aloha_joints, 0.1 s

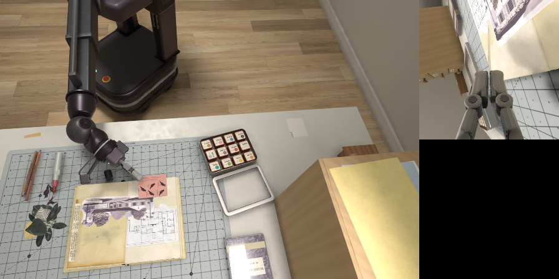R joints -50 190 190 57 -49 -157, 589 837 810, -6 91 -41, 3 -41 -91, 1. Torso joints 390. Camera 686 1113 1518, -40 -24 -88, -62 78 6
[-0.874, 0.190, 0.190, 0.997, -0.854, -2.744, 0.02, 0.390]

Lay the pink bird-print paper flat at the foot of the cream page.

[-0.876, 0.190, 0.190, 0.923, -0.877, -2.694, 0.00, 0.390]
